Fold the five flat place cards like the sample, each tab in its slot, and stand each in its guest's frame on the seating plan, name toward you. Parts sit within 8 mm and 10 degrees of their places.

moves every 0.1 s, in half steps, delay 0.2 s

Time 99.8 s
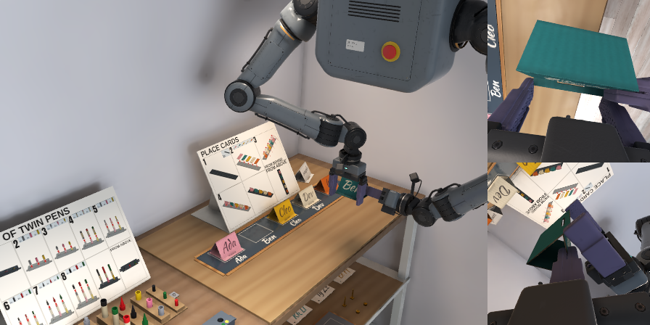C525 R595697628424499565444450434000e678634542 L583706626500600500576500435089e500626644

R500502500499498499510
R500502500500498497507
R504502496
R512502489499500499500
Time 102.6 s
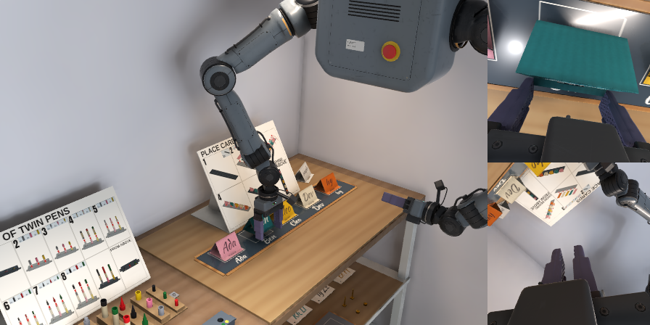C525 R611698614424500565443452434016e687627534 L523743632505600496566500575089e482607626

L497512503
hold
L500502500500500500510
hold
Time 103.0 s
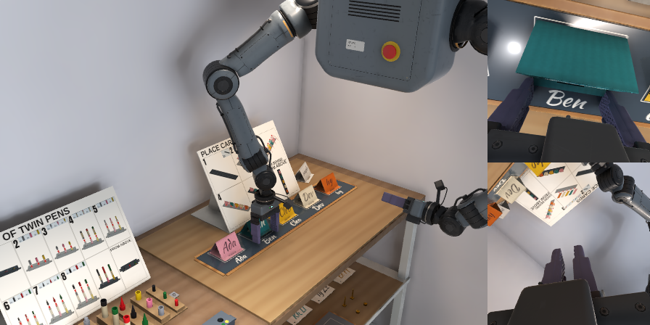C525 R611698614424500565443452434016e687627534 L520748634505600496565500576089e484610627

hold
hold
hold
hold
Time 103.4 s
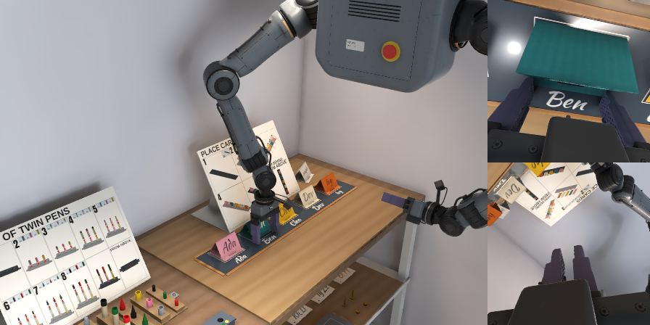C525 R610698614424500565443452434016e687627534 L520748634505600496565500576089e484610627

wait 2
L504494498504500504500
L509484492508500509500
R500500500 L520468478506500508500
L534454468
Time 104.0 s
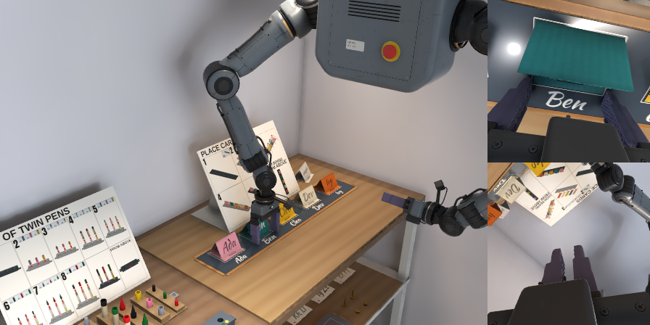C525 R610698615424500565443452434016e687627534 L521748635504600497565500576094e484610626

L549440458e483474483
L562432448e486476480
L563432444e493482475
L558440447
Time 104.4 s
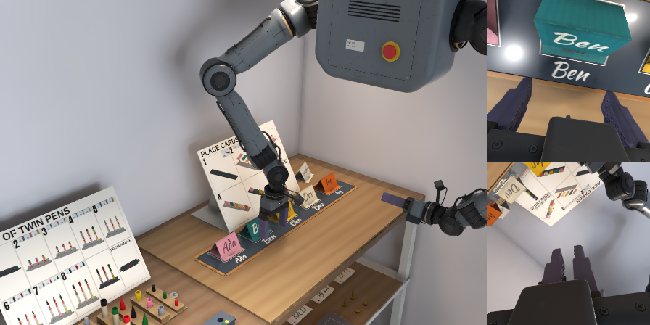C525 R610698615424500565443452434016e687627534 L528738628500600500565500576094e481605622

L549452458
L539464468e504502496
L527478479e502506513
L516488488e501506514
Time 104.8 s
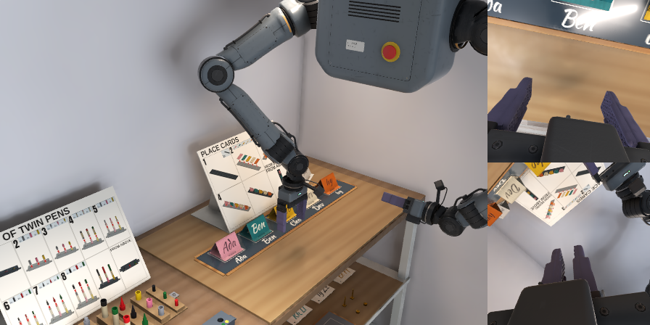C525 R610698614424500565443452434016e687627534 L541724617500600500565500576094e481602616

L505494494e499504507
hold
hold
hold
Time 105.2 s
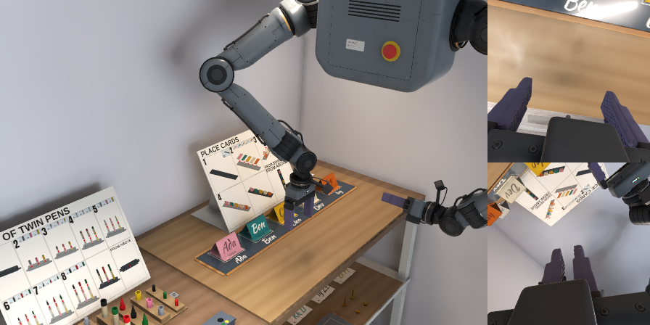C525 R610698615424500565443452434016e687627534 L545721614500600500565500576094e481604618

hold
hold
hold
hold
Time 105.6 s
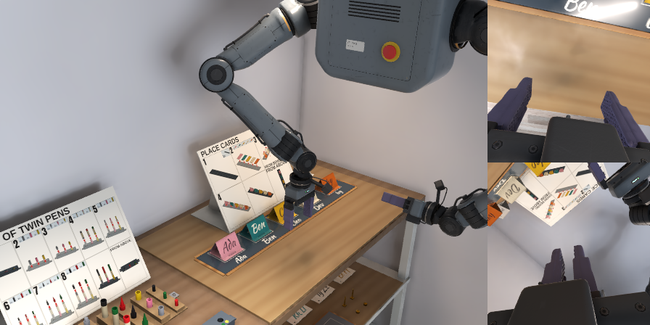C525 R610698615424500565443452434016e687627534 L545721614500600500565500576094e481604619

hold
hold
hold
hold
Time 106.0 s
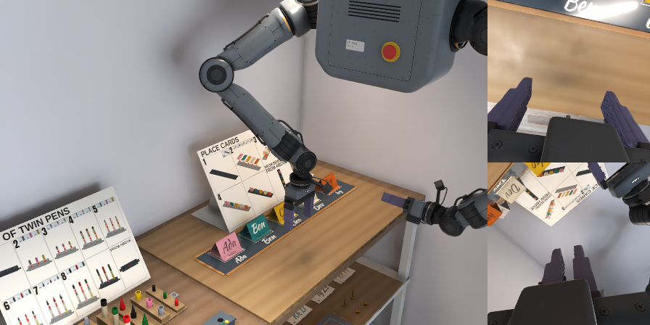C525 R610698615424500565443452434016e687627534 L545721614500600500565500576094e481604619

done
